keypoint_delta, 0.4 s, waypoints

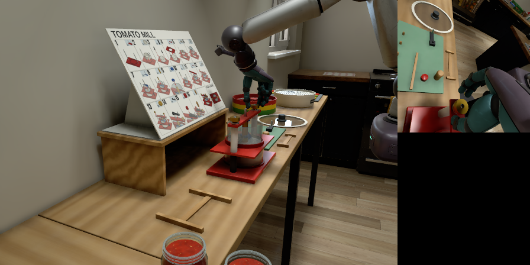R 187 210 1040, 0 100 1, 82 0 58, 42, tips 15 18 124, 24 75 126, 7 75 125, -10 40 66, -21 40 59. Base. Camera 395, 0 29 96, 100 0 0

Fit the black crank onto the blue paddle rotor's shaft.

R514469531513501491489501504t499500500i500500500r500500500l500499501 B500500500
